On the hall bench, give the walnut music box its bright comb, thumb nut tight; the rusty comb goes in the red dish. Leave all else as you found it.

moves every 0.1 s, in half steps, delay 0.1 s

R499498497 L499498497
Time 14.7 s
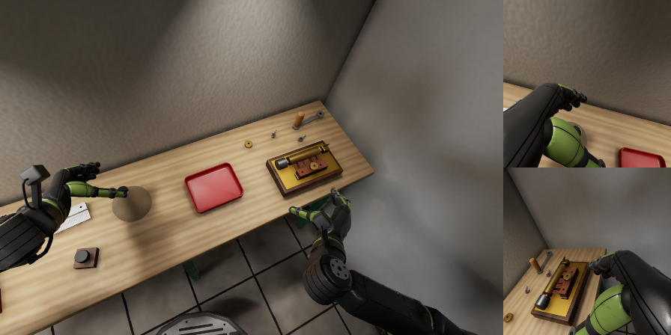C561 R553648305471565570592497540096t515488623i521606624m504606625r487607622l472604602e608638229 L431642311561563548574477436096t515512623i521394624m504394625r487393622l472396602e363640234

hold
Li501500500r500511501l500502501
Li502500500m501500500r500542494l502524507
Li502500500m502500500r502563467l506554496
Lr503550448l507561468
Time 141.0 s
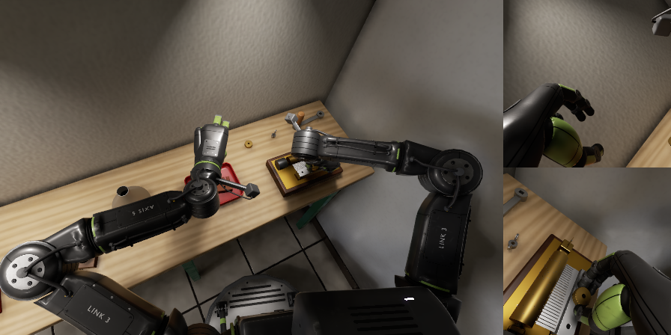C561 R568677347501600501595499530020t515529624i524565625m506563625r490542556l478542551e609609308 L492646347501576565494565424042t515481624i524425626m506425625r490460566l478461559e422629262

R503500499499524502500
Rt503511497i498493498m500497499r500501499
R503500499t503512497i498492498m500496499
Rt502510498i499494499m500497499r500501500
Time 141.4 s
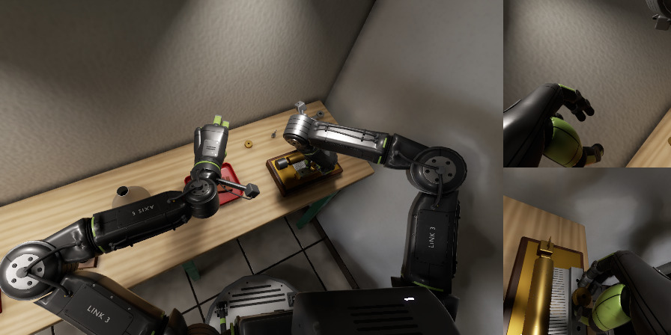C561 R568677347500600500600500499020t514528624i524564625m506563625r490542556l478542551e603608309 L492646347501576565494564424042t515481624i524425626m506425625r490460566l478461559e422629262

R503500499500494500500t501504500i500498500m500499500r500500501e499494494
R501498498500480500500t500499500i500501500m500501500
R499496497501440498500t500497500i500504500m500504500r500499500
R499496497501402498500t499497499i500504499m500505500
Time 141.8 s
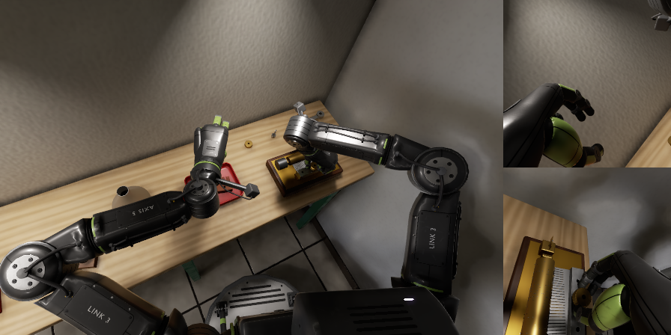C561 R568677347501600500600499506022t515527625i524565626m506563625r490543556l478542551e603607308 L492646347501576564494564424042t515481624i524425626m506425625r490460566l478461559e422629262

R501494496501386498500i500502500m500503500e577478474
R502492497501384498500t500499500m500502500r500499501l500499501
R504494501501382498500i500501500r500499502l500499503e603504468
R504496501503384499500m500501500r500499506
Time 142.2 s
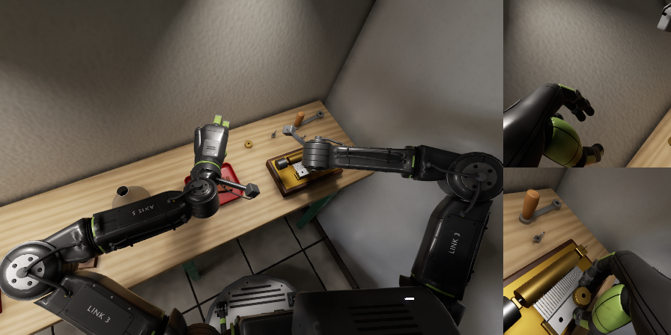C561 R568676347501600501565498576029t514524624i524569626m506568625r490542556l478541551e619604303 L492646347501576565494565424042t515481624i524425626m506425625r490460566l478461559e422629262

R504494501503388499500l501499506
R503496502503392499500l501500504e598544464
R502498504500404500500r500500502
R502496501500416500500m500501500r500500502l500500502
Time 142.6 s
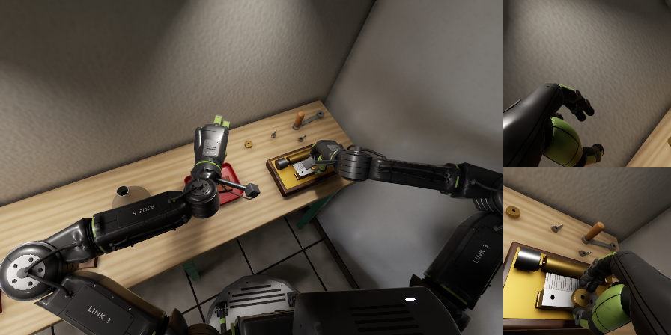C561 R568676348500600503486497599030t514524624i524569625m506569625r490541562l478540556e641611296 L492646347501576565494564424042t515481624i524425626m506425625r490460566l478461559e422629262

R502498501500420500500r500500502
R500498500502422501500r500500502
R498498499502424501500r500500502e521556509
R498498499502424501500l501499501e509574523
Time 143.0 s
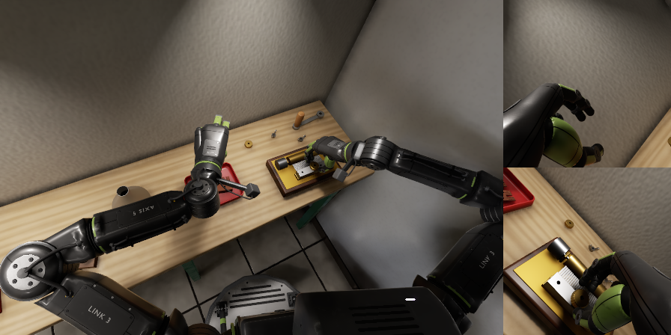C561 R568676348499600502431498572030t514524624i524569625m506569625r490541564l478540558e651620293 L492646347501576565494564424042t515481624i524425626m506425625r490460566l478461559e422629262

R499502497500420500500e498588532
R501502496500412500500e481588540
R499502497501404498500e458578549
R501504498503394495500
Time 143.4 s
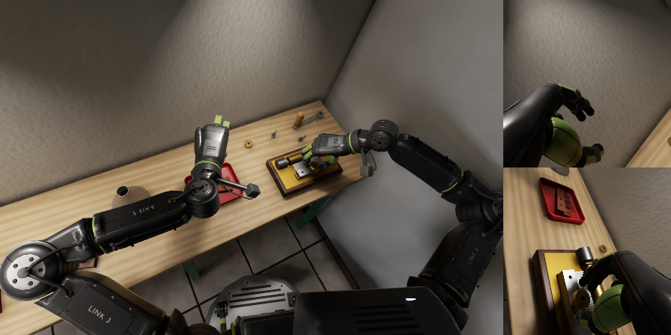C561 R568676348497600500402497520030t514524624i524569625m506570625r490541566l479539559e650637299 L492646347501576565494564424042t515481624i524425626m506425625r490460566l478461559e422629262

R501506498503400492500
R498502499501440496500
R498498499501480498500
hold
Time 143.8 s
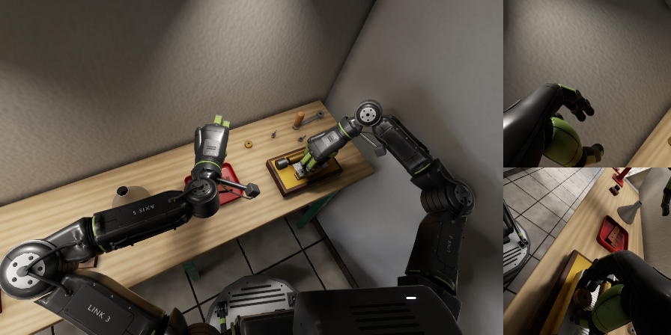C561 R568678348500600499410499457030t514524624i524569625m506570625r490541566l479539559e637644309 L492646347501576564494564424042t515481624i524425626m506425625r490460566l478461559e422629262

hold
R503498499501504498500t501505500i500496500m500496500
R501498498501506498500
R501498498500508500500t500505500i500496500m500496500
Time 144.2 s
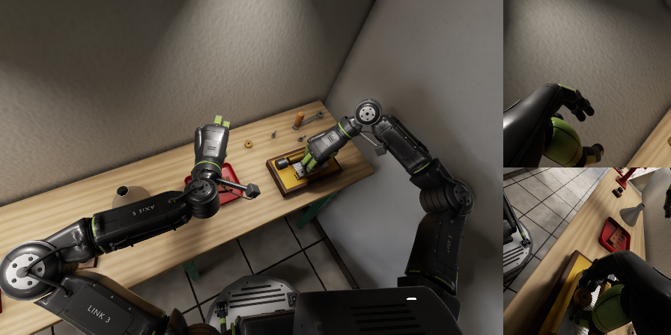C561 R568678348500600500410500456029t515525624i524569625m506569625r490541566l479539559e637644309 L492646347501576565494564424042t515481624i524425626m506425625r490460566l478461559e422629262

R501498498500510500500t500500499i500496500m500496500
R501496498500514500500t500499500i500498500m500501500
R499496497501524503500t501506499i499499500m500499500
R499496497499560504500t501512498i499496499m500496499r500500497l500500498e548490467
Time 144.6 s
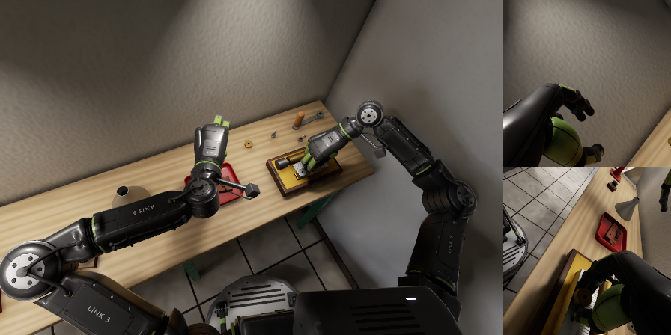C561 R568677348501600500407500463024t515527624i524565625m506566625r490541566l479539559e639644308 L492646347501576565494564424042t515481624i524425626m506425625r490460566l478461559e422629262

R499496497499594504500t501514497i499495498m500495498l501500497
R499494497501600506500t502511497r500500497e559476451
R498494499501592506500r500500497l501501497
R497494501501588503500t503512496i499494498m500495498r500500497
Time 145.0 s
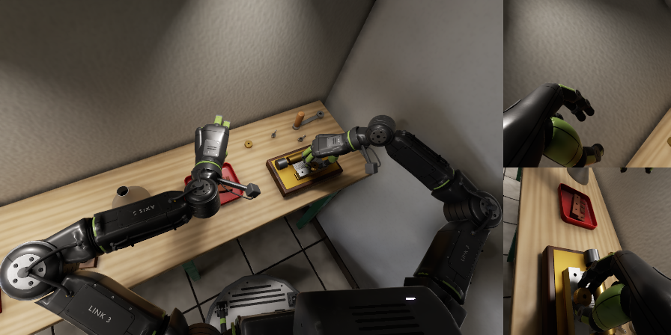C561 R568677348499600501402498521021t514529624i524565625m506565625r490540563l479539557e650640300 L493646347501576565494564424042t515481624i524425626m506425625r490460566l478461559e422629262

R499492502499588502500t503513496i498493498r500500497l500500498
R499492502501586503500r500500497l500500498e498468496
R499492502501588503500l500500498e484458506
R500494500502590501500r500501497l500501498e468460519
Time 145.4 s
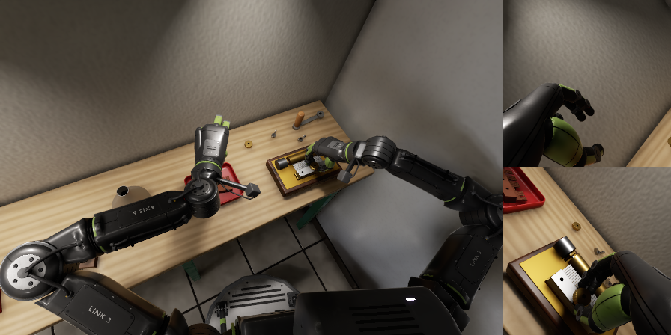C561 R568677348499600502435497576021t515529624i524565625m506564624r490540560l479540554e653635296 L492646347501576565494564424042t515481624i524425626m506425625r490460566l478461559e422629262

R500494500500592500500
R501496498497602501500e428462543
R499496497497612501500t501514496r500501499l500501499
R499498497498618499500
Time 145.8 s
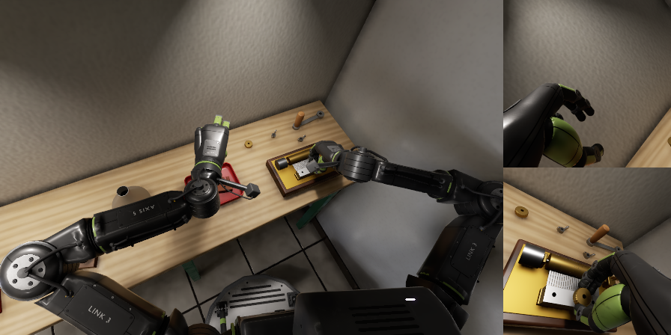C561 R568677348499600502499498600020t515529624i523565625m506564624r490541557l479541552e643627302 L492646347501576565494564424042t515481624i524425626m506425625r490460566l478461559e422629262

R501500496498618499500e386452534
R501500496497618498500t502513497r499501499e380418511
R502500497496618499500e380418497
R504500498499616502500e397450496
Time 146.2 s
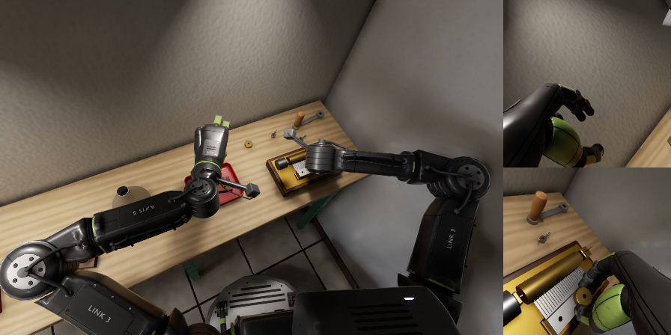C561 R568677348501600501575498566020t514530624i524565625m506564624r490542556l478541551e620615309 L492646347501576564494564424042t515481624i524425626m506425625r490460566l478461559e422629262

R506500499501604503500e419478499
R504500498501562503500
R504500498499522502500
hold
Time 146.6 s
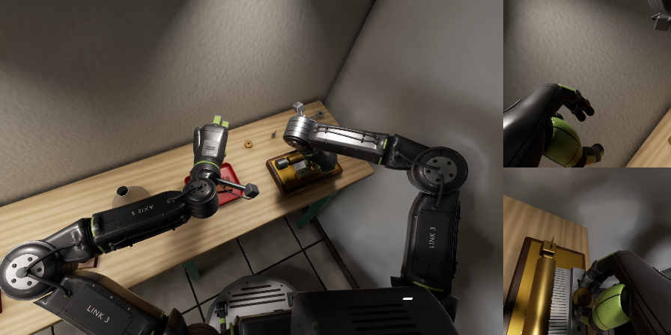C561 R568677348501600501600499501020t514529624i523565625m506564624r490543556l478542551e603608308 L492646347501576564494564424042t515481624i524425626m506425625r490460566l478461559e422629262

hold
R501498498500500500500
hold
hold
